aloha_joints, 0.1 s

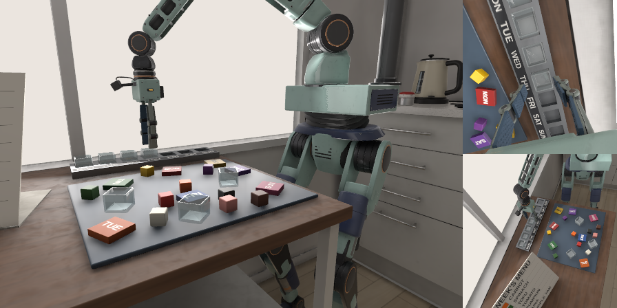R joints 35 50 -3 88 5 42 -30, 471 -340 76, 0 1 -100, -19 -98 -1, 62. Torso joints 370. Base. Camera 868 475 235, -66 -72 -23, -74 68 0
[0.618, 0.865, -0.061, 1.540, 0.079, 0.740, -0.527, 0.45, 0.370, 0.000, 0.000, 0.000]

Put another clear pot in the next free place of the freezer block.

[0.567, 0.804, -0.075, 1.618, 0.090, 0.727, -0.454, 0.45, 0.370, 0.000, 0.000, 0.000]
